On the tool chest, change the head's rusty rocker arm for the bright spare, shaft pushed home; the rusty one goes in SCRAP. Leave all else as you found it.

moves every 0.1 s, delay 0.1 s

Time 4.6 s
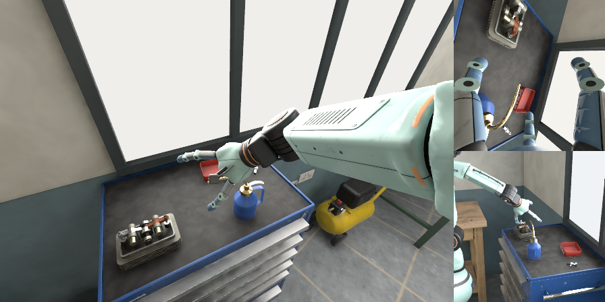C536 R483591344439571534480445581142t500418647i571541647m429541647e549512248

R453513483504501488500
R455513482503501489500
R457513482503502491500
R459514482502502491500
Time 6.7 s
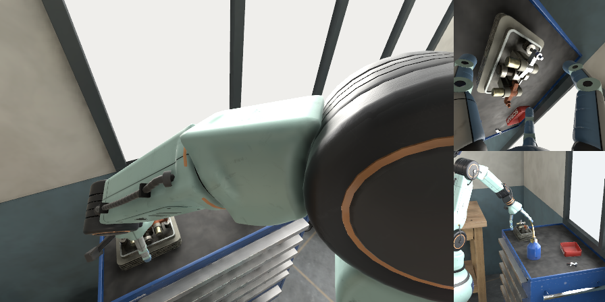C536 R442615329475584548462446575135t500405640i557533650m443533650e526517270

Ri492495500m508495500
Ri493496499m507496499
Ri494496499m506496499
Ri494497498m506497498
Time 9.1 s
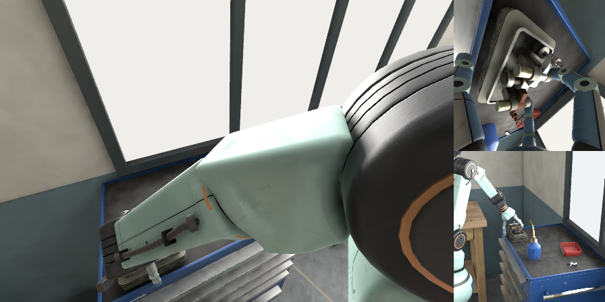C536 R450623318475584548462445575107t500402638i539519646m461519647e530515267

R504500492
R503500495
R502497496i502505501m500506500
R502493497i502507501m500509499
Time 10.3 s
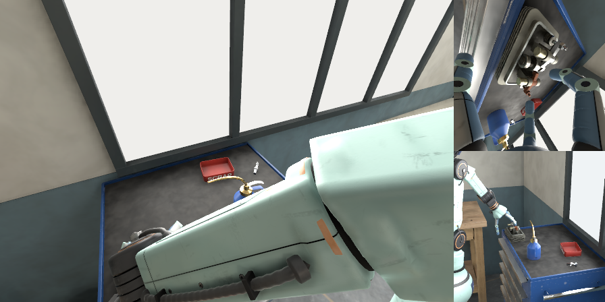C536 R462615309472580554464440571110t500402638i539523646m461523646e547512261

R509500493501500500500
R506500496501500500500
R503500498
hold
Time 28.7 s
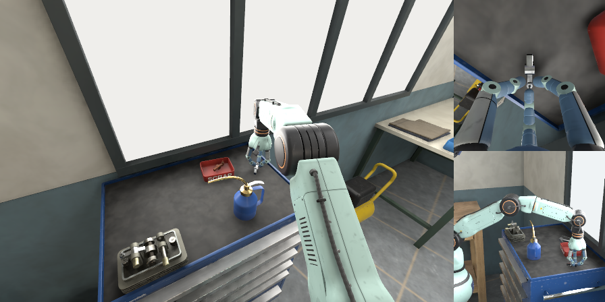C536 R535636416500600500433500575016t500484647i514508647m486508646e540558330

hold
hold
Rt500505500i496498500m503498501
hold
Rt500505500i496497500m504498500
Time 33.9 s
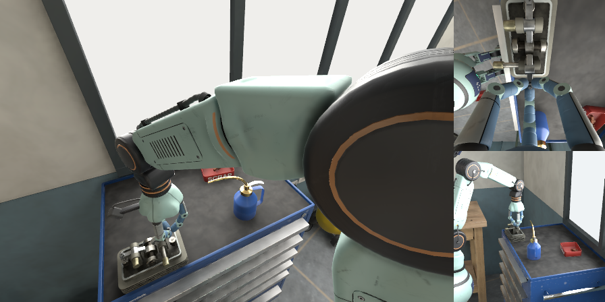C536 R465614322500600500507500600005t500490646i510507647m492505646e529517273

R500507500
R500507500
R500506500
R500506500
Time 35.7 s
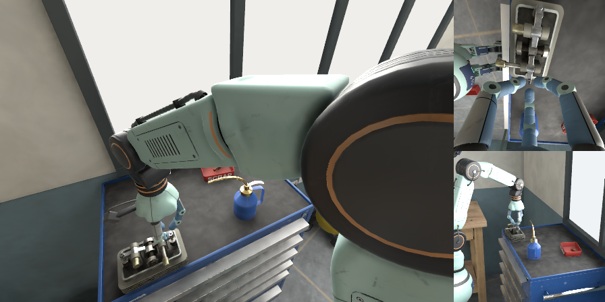C536 R462612320500600500482500598028t500478647i519512647m482511646e528517273

R493503498500483500500
R494503498500485500500i502500500
R495502498500488500500
R496502498500491500500
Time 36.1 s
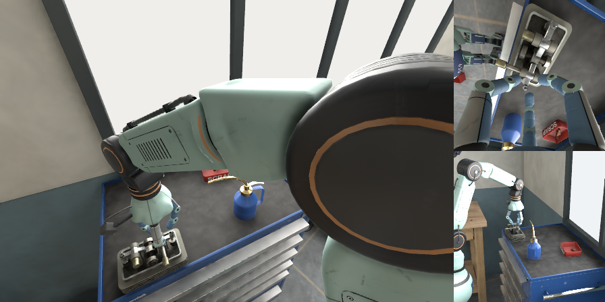C536 R459613320500600500464500593034t500475646i522512647m479512646e526518274

R496501499500492500500
R497501500500494500500
R499501500500497500500
hold
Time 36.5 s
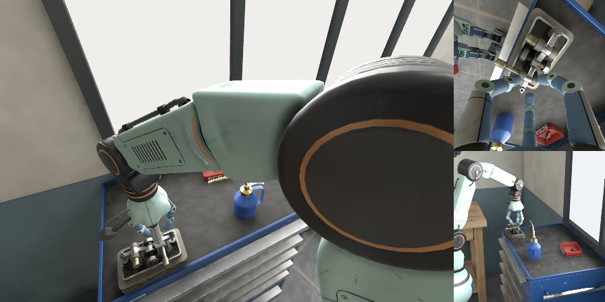C536 R458614319500600500455500589034t500475646i522512647m478512646e525518274

hold
Rt500488500i501501500m499501500
Rt500473502
Rt500469502
Rt500475501
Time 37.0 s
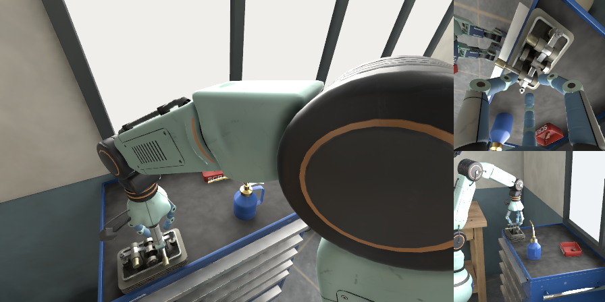C536 R458614319500600500455500590051t500452649i522513647m478513646e525518274

Rt500482500
Rt500486500
Rt500489499
Rt500489499
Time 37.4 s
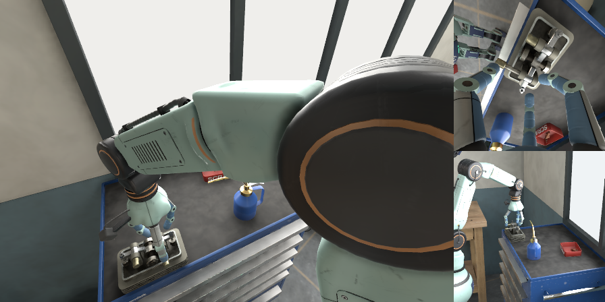C536 R458614319500600500455500590065t500431649i523513647m477513646e525518274

Rt500490499
Rt500491499
Rt500490498
Rt500489496
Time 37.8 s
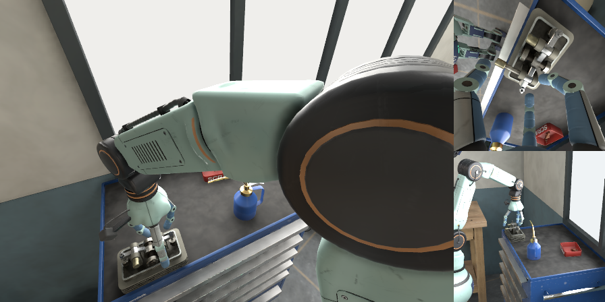C536 R458614319500600500455500590072t500420647i523513647m477513646e525518274

R499501500
R499506500
R500511500
R501513500
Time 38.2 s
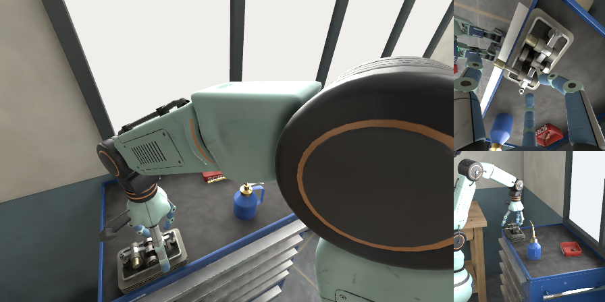C536 R458616319500600500455500590078t500411644i523513647m477513646e524518275

R501512500
R500509500
R500506500
hold
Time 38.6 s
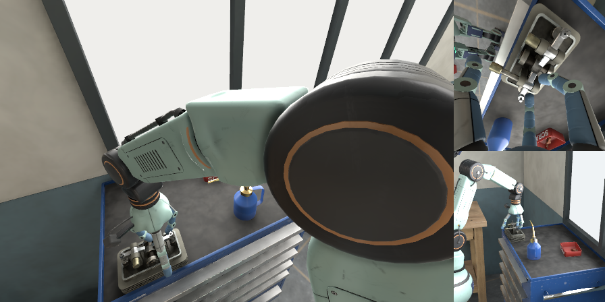C536 R458620319500600500455500590079t500410644i523513647m477513646e523519276

hold
hold
Rt500513504i491494500m509494501
Rt500530509
Rt500538509m508495500
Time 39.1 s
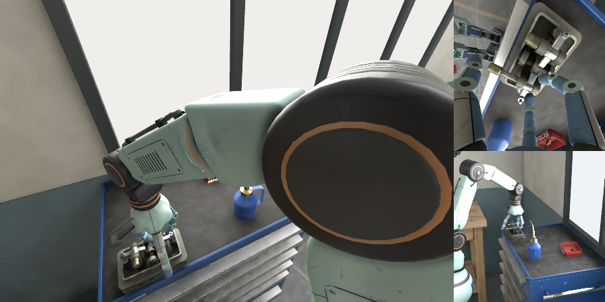C536 R458621319500600500455500590068t500418646i519511647m481511647e523519276

Rt500538505i495498499m505497499
Rt500539502i493495498m508495497
Rt500539500i490491496m511491495
Rt500538495i487488493m513487492
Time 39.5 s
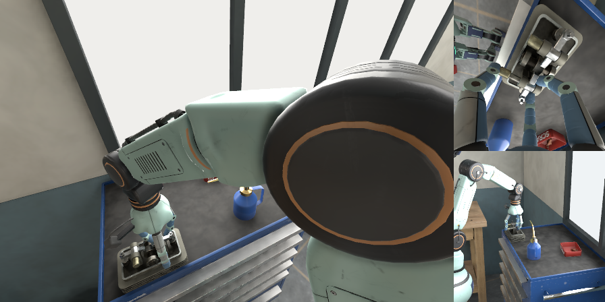C536 R458620319501600500455501590045t500448653i516511649m484511648e523519276

Rt500538493i485485491m515485490
Rt500538492i484483489m515482489
Rt500538491i485481489m514480489
hold
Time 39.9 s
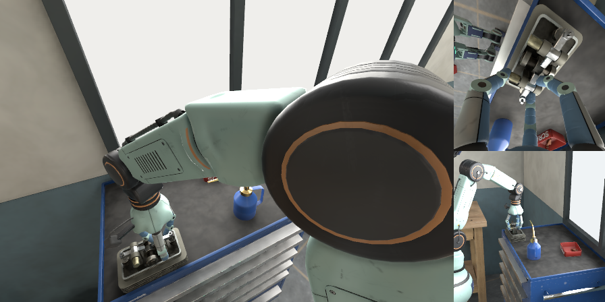C536 R458620319501600499455501589037t500458652i516511648m485511648e523519276

Rt500532491i495495497m504494498
Rt500536489i493492495m506491496
Ri491489493m508488495
Rt500536487i488484491m510482492
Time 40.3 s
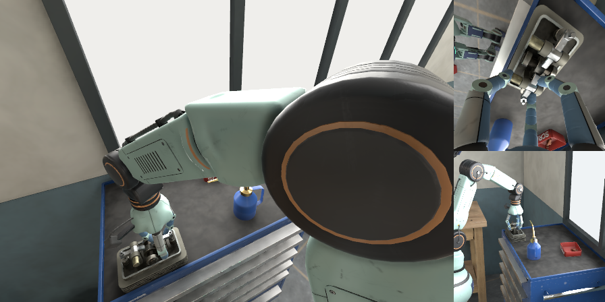C536 R458620319500600500455500589038t500462651i517514648m484515648e523519276

Rt500536487i487479489m511476489
Ri488476489m511475489
Ri489475489
Rm511475489
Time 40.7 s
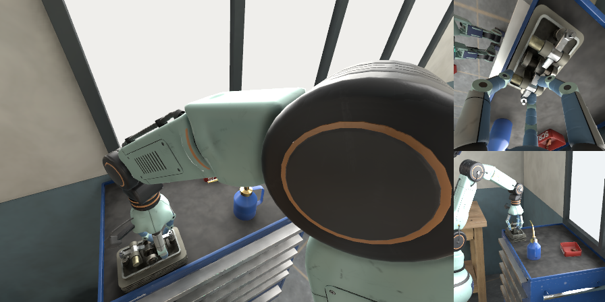C536 R458620319500600500455500589037t500461651i517513648m485513648e523519276

hold
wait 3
R498500503
R496500507
R493500513500501501500
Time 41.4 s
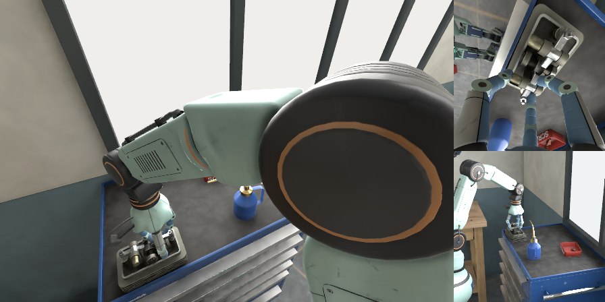C536 R457620321501600499455501590037t500459651i518510648m485511647e522519277

R490500518501502501500
R490500520501503500500
R490500519
R492500516501502501500
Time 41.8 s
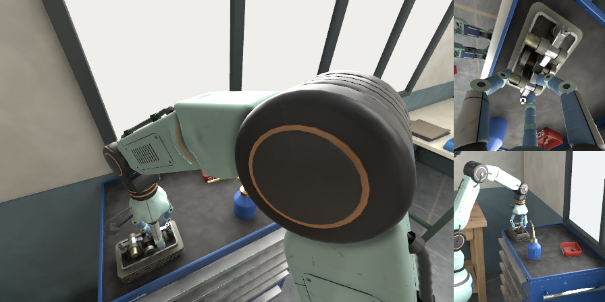C536 R454620327501600499458501591037t500458651i518509648m486511647e518522281

R493500514501502501500
R494500511
R495500508
R497500505
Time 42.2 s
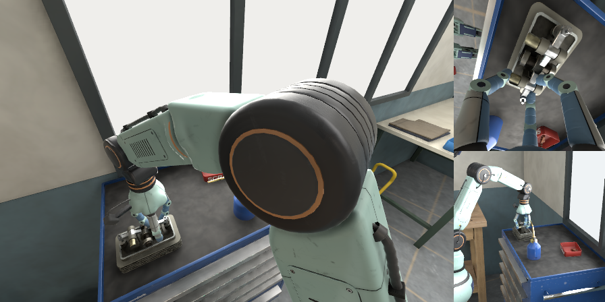C536 R452621332501600499459501591037t500458651i518509648m486511647e515524283

R498500503501501501500
R499500502
hold
R499500501501501500500t500530492i488488493m501497500
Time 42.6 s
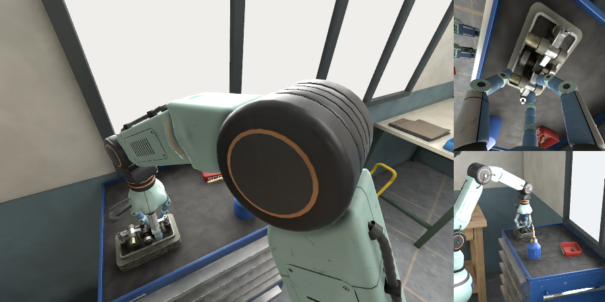C536 R452621332500600499459501591037t500459651i518509648m486511647e515524283

Rt500511499i497494498m500499500
Rt500499500i501500500m499500500
Rt500496499i503500499m498500499
Rt500495499i504501500m496501499
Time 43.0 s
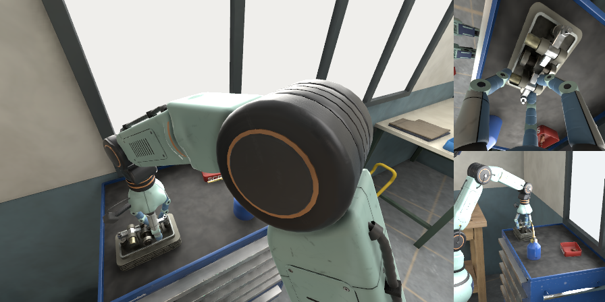C536 R452620332500600500460500591043t500455651i520511647m485513647e515524283

Rt500493496i516509498m480508498
R500500500t500487495i524514499m472512499
Rt500495497i519512499m478510500
Rt500502499i510507500
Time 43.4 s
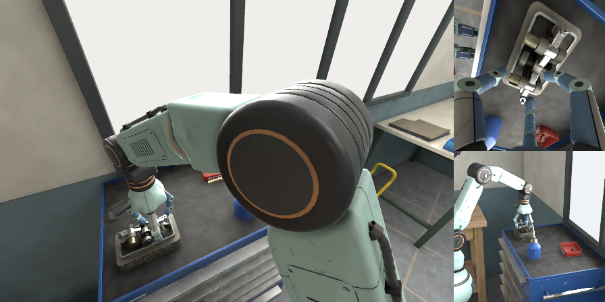C536 R452621332500600500460500592082t500446647i541523647m460524647e515524283

Rt500506500m497501500
Rm499500500
Rt500502500
R500499500
R500493500
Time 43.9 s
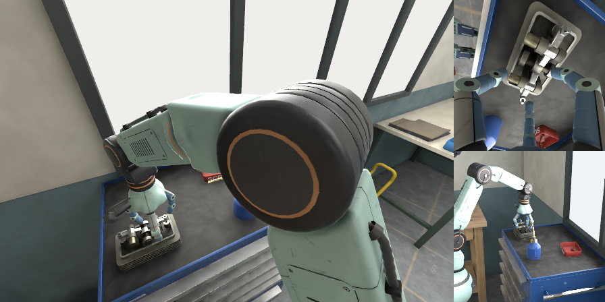C536 R452620332500600500460500592081t500451647i542524647m459524647e515524283

R500485500
R501477499501500501500
R503472497502500503500
R507470494507500509500
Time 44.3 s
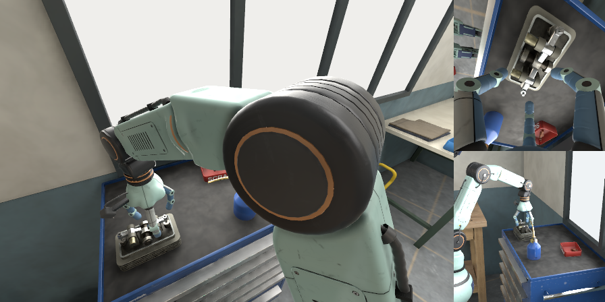C536 R452611332498600502460497592080t500451647i542524647m459524647e519522280

R511472491512500514500
R513474489515500516500
R512476489514500516500
R510479490513500515500
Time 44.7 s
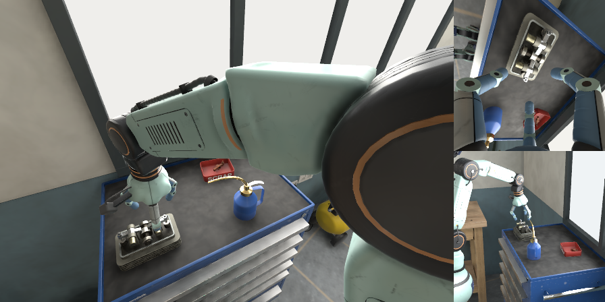C536 R455601329478596519463474589080t500451647i542524647m459524647e538514266

R509482492511500512500
R508485493509500510500
R506488495507500509500
R504492496505500506500
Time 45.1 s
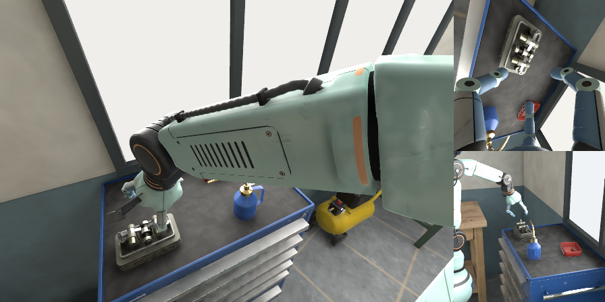C536 R459592326460585535470452583080t500451647i542524647m459524647e552512256

R503494497504500504500
R502497499502500503500
R501499500
hold
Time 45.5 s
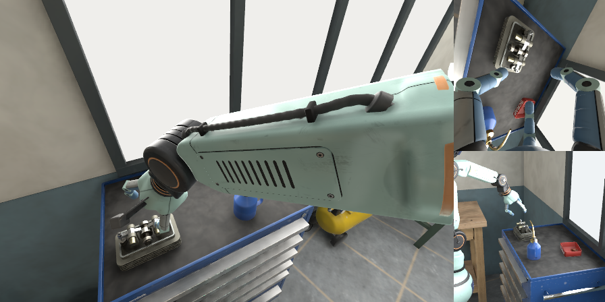C536 R460591325457582538472448581080t500451647i542524647m459524647e555512254

hold
hold
hold
hold
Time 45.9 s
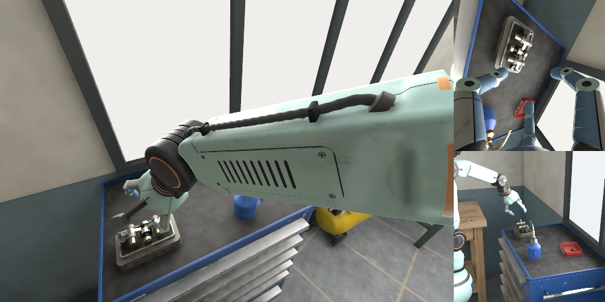C536 R460591325457582538472448581080t500451647i542524647m459524647e555512254

hold
hold
hold
hold
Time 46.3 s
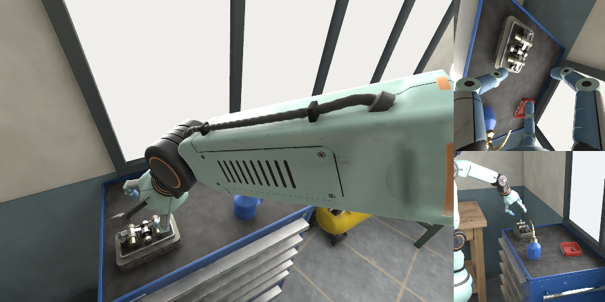C536 R460591325457582538472448581080t500451647i542524647m459524647e555512254

done
